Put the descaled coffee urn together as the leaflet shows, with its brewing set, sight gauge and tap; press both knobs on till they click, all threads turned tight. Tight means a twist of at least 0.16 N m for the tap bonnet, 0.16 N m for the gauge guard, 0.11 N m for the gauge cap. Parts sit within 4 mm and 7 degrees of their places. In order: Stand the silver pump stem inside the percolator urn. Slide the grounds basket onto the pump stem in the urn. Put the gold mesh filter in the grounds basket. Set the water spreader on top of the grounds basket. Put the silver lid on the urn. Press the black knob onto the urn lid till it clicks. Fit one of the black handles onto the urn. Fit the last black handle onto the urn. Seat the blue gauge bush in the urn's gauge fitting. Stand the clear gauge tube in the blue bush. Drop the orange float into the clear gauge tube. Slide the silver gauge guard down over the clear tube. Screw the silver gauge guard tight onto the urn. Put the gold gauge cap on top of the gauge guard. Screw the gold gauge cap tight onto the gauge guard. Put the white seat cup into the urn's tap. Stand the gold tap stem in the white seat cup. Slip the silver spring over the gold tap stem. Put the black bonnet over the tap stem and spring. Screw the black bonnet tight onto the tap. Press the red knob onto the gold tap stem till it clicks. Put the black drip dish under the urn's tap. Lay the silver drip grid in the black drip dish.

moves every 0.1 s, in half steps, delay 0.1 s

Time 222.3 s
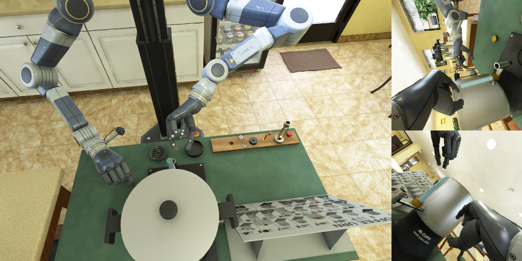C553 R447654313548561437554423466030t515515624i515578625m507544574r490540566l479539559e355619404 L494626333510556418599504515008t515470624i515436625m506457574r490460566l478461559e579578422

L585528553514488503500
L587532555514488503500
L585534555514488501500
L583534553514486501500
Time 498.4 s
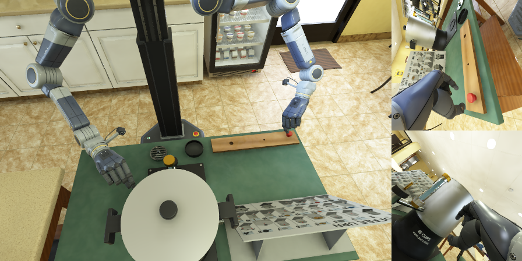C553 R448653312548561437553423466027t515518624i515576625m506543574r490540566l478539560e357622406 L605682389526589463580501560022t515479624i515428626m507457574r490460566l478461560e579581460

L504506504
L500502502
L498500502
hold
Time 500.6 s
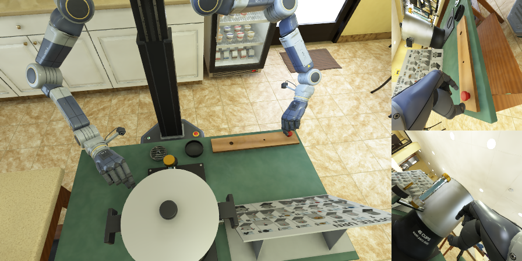C553 R448653313548561437553423466027t515518624i515576625m506543574r490540566l478539560e357622406 L606689390527589463580501560022t515479624i515428626m507457574r490460566l478461560e578587459

L500516502
hold
hold
L498498502t500496500i500505500
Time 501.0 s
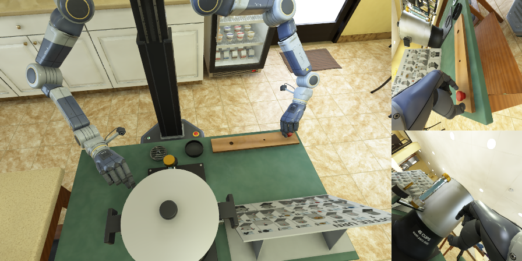C553 R448653313548561437553423466027t515518624i515576625m506543574r490540566l478539560e357622406 L606691390527589463580500560022t515479624i515428626m507457574r490460566l478461560e577589458

Lt500495500i500506500
Li500506500
Lt500496500i500506500
Lt500497500i500506500
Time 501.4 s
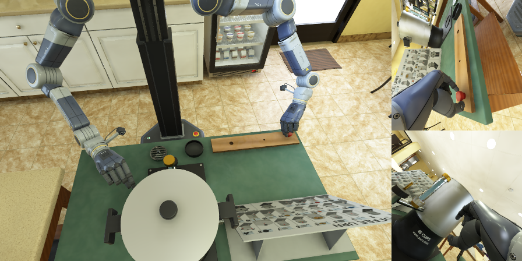C553 R448653313548561437553423466027t515518624i515576625m506543574r490540566l478539560e357622406 L606691390527589463580500560014t515474624i515433626m507457574r490460566l478461560e577589458

Lt500496500i501506500
Lt500499500i500503499
Lt500495499i501506498m500500499r500500499l501500499
Lt501490497i502510496m500500497r500500497l501500497
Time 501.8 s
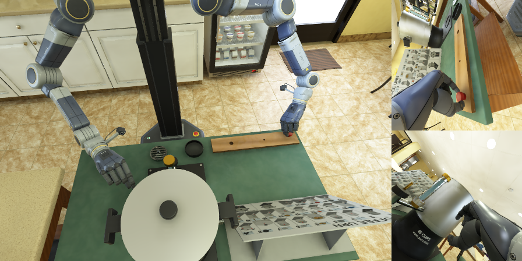C553 R448653313548561437553423466027t515518624i515576625m506543574r490540566l478539560e357622406 L606691390527589463580500560012t515474625i515437626m507457574r490460566l479461560e577589458

hold
Lt501489497i501510497m500500497r500500497l501500497
Lm500500497r500500497l500500498
Lm500500497l500500498
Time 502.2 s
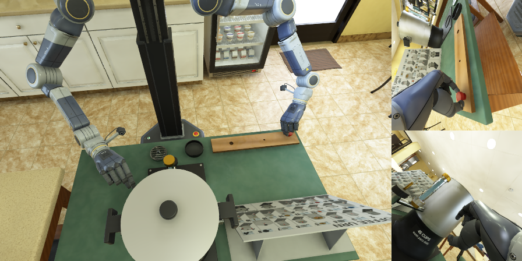C553 R448653313548561437553423466027t515518624i515576625m506543574r490540566l478539560e357622406 L606691390527589463580500560010t515473624i515438625m507456570r490460562l479461556e577589458

Lm500500497r500500497l500500498
hold
Lm500500497r500499497l500499498
Le495508508
Lm500500497l500499498e490520517
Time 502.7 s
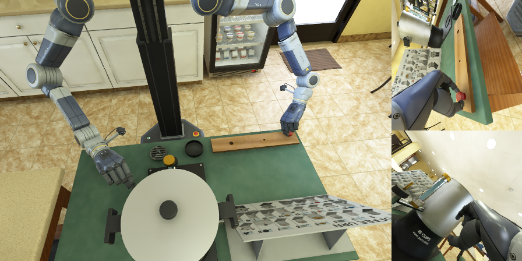C553 R448653313548561437553423466027t515518624i515576625m506543574r490540566l478539560e357622406 L606691390527589464580500560011t515472624i515438625m507456566r491459558l479460553e577589458

Lm500500497r499499498e486528521
Le482532522
Lm500499498r499499499l500499499e480532520
L500498500e480532516
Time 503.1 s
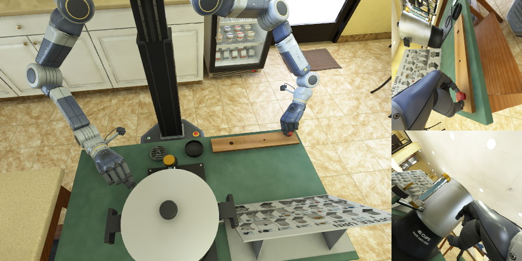C553 R448653313548561437553423466027t515518624i515576625m506543574r490540566l478539560e357622406 L606691390527589463580500560011t515472624i515438625m507456563r490458556l478459551e573596463

Le478532514
Le479534510
Le475536509
Le475536507
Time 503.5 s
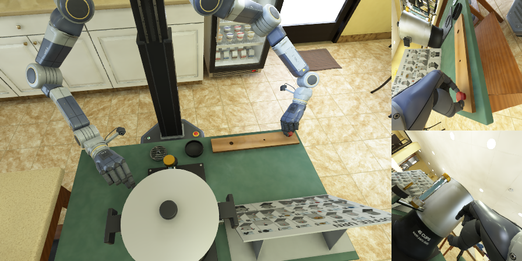C553 R448653312548561437553423466027t515518624i515576625m506543574r490540566l478539560e357622406 L606691390527589463580500560011t515472624i515438625m507455562r490458556l478458551e570602465

L498498502e476536503
Le476536499
Le474536497
Le475536493
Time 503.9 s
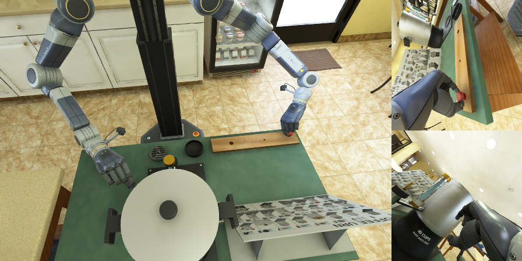C553 R448653313548561437553423466027t515518624i515576625m506543574r490540566l478539560e357622406 L606691390527589463580500560011t515472624i515438625m507455562r490458556l478458551e563612466

Le475534489
Le475532487
Le475532485
Le474532481
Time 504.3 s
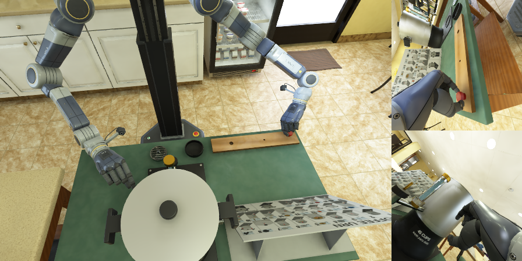C553 R448653313548561437553423466027t515518624i515576625m506543574r490540566l478539560e357622406 L606691390527589463580501560011t515472624i515438625m507455562r490458556l478458551e557619463

Le474530479
L500498502e476526477
Le479524474
Le479522474
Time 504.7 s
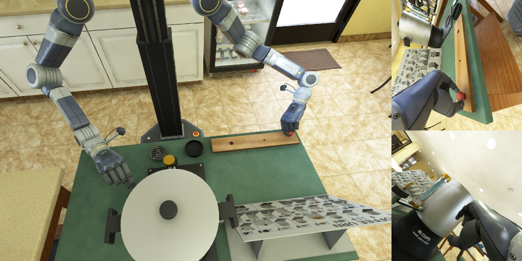C553 R448653312548561437553423466027t515518624i515576625m506543574r490540566l478539560e357622406 L606691390527589463580501560011t515472624i515438625m507455562r490458556l478458551e554624460

Le479522472
Le481520472
Le481518470
Le483514468
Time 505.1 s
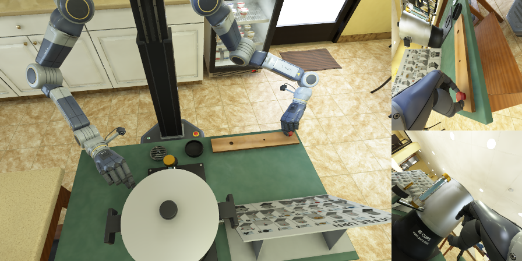C553 R448653313548561437553423466027t515518624i515576625m506543574r490540566l478539560e357622406 L606691390527589463580501560011t515472624i515438625m507455562r490458556l478458551e548630452

Le485512470
L496494500
L494490499e487508489
L484484496e483510492
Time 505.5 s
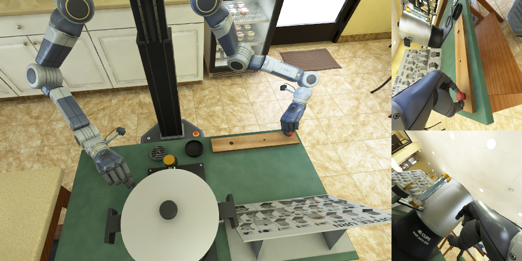C553 R448653312548561437553423466027t515518624i515576625m506543574r490540566l478539560e357622406 L606690390527589463580500560011t515472624i515438625m507455562r490458556l478458551e546632448

L471480491500502498500
L457474485500504500500
L442470478500506500500
L429466472500508500500
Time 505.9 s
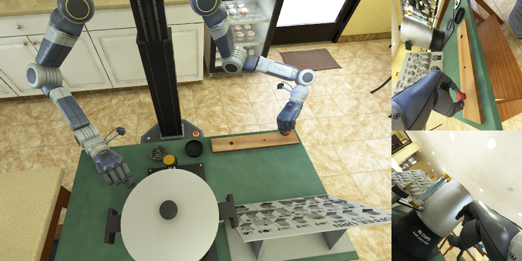C553 R448653313548561437553423466027t515518624i515576625m506543574r490540566l478539560e357622406 L599685387526589463581500558011t515472624i515438625m507455562r490458556l478458551e541635448

L417466469500508500500
L409466464500508500500
L405466464500510500500
L403464464500510502500
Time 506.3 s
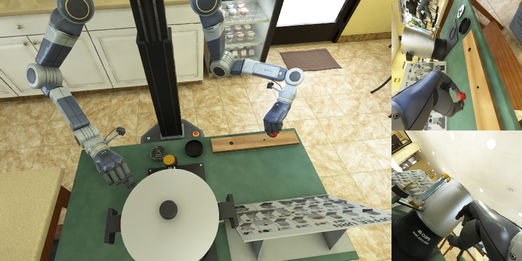C553 R448653312548561437553423466027t515518624i515576625m506543574r490540566l478539560e357622406 L577677379524589461585499552011t515472624i515438625m507455562r490458556l478458551e525640446

L405464464500510502500
L406466462500510500500
L406464462498510500500
L403464464498510502500
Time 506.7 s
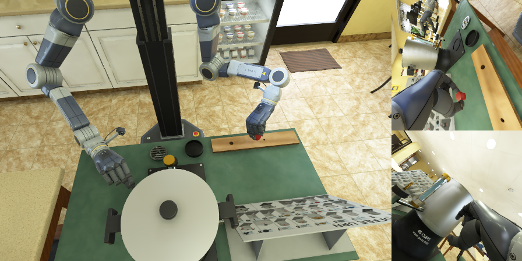C553 R448653312548561437553423466027t515518624i515576625m506543574r490540566l478539560e357622406 L559671371522589460588499547011t515472624i515438625m507455562r490458556l478458551e517642445

L405464464500510502500
L405466464500510500500
L405466464500508500500
L405464464500508502500
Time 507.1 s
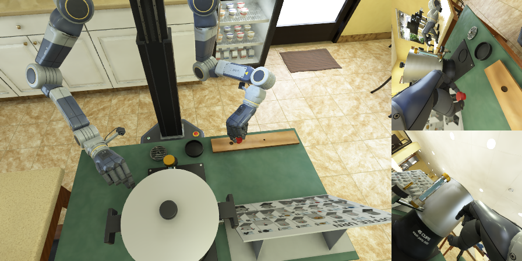C553 R447653312548561437553423466027t515518624i515576625m506543574r490540566l478539560e357622406 L538663362519589459592499540011t515472624i515438625m507455562r490458556l478458551e510643445

L407464464500510502500
L407464462498510500500e528498497
L406464462498510500500e541496492
L405464464498510502500e552494479
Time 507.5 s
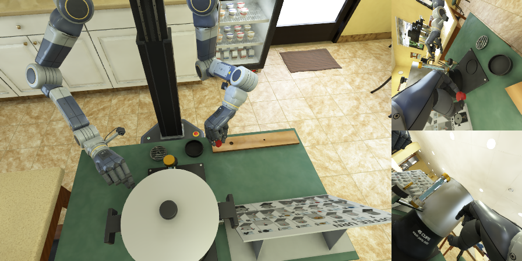C553 R447653312548561437553423466027t515518624i515576625m506543574r490540566l478539560e357622406 L514654353515589458594499533011t515472624i515438625m507455562r490458556l478458551e515642444

L405464464498510502500e562492464
L409466464500510502500e566486449
L411466464500510500500e561480436
L419470467498508500500e547478433
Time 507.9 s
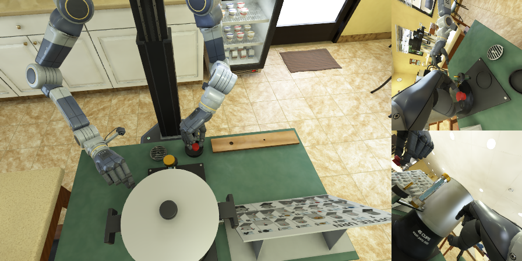C553 R447653312548561437553423466027t515518624i515576625m506543574r490540566l478539560e357622406 L496647346512589457596500527011t515472624i515438625m507455562r490458556l478458551e525641437

L429476472498506502500e533478437
L442484478498506502500
L458492483
L473498489500504502500
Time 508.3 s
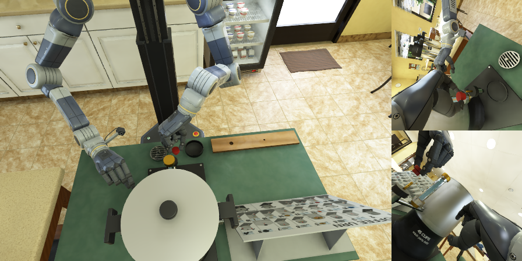C553 R447653312548561437553423466027t515518624i515576625m506543574r490540566l478539560e357622406 L480643339510589456598499522011t515472624i515438625m507455562r490458556l478458551e533635421

L485502494
L494504499
L500506502498500500500
hold
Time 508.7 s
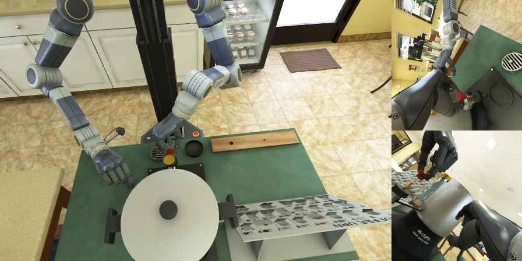C553 R447653312548561437553423466027t515518624i515576625m506543574r490540566l478539560e357622406 L478644338509589456598500521011t515472624i515438625m507455562r490458556l478458551e533635420

hold
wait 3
L504500502
hold
hold
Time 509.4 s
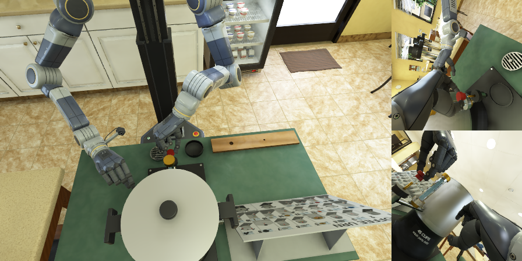C553 R447653312548561437553423466027t515518624i515576625m506543574r490540566l478539560e357622406 L478644338509589455598500521011t515472624i515438625m507455562r490458556l478458551e533635421

hold
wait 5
L500508502
L500516504
L500516504
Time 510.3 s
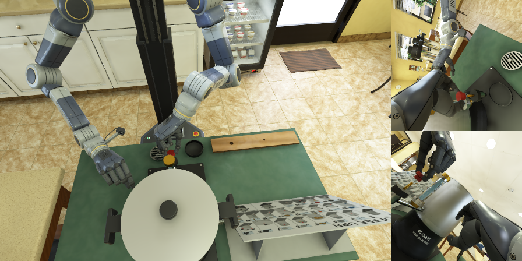C553 R447653312548561437553423466027t515518624i515576625m506543574r490540566l478539560e357622406 L478646338509589455598500521011t515472624i515438625m507455562r490458556l478458551e532636422

L500512502
L500510502
L502508502
L502504502
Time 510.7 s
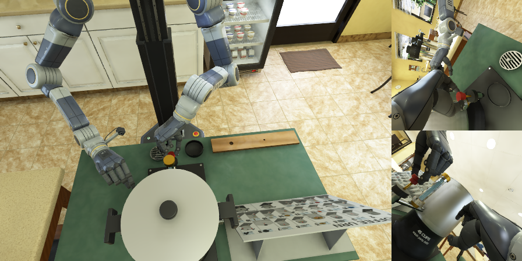C553 R447653312548561437553423466027t515518624i515576625m506543574r490540566l478539560e357622406 L478649338509589455598500521011t515472624i515438625m507455562r490458556l478458551e531637424

hold
L500500502
hold
L500500502t501487497i502512497m500500501r500499500
L502504502t502482495i503517495
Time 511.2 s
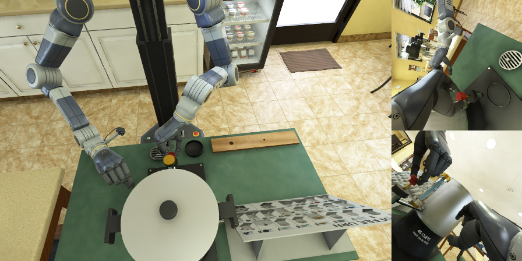C553 R447653312548561437553423466027t515518624i515576625m506543574r490540566l478539560e357622406 L478649338509589455598500521011t515472624i515438625m507455562r490458556l478458551e531637424

L502510502t502481494i503518494
L502514502i503519493
L502514502
L502518502
